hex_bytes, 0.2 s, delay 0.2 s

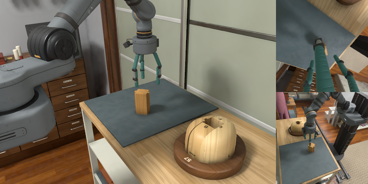R 14 438 998, -1 100 0, 22 0 -97, 95. Base. Camera 612, -2 44 90, 100 5 0

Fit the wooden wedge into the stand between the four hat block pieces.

7FC7F0873800800800416800800800
